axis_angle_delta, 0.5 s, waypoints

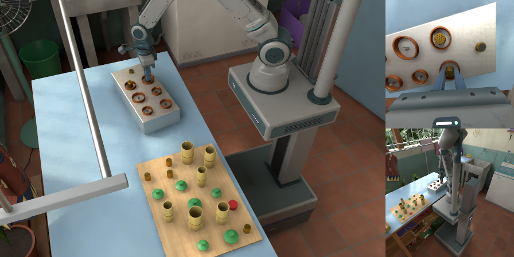R 479 -254 903, 0 0 -100, 0 -100 0, 21. Base. Camera 712 947 1896, -23 -63 -74, -94 34 0

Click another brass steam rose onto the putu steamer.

position: 0.0 0.1 0.3; rotation: 1.00 -0.05 0.03 0.6; gripper: 3.5
base: 0.0 0.0 0.0
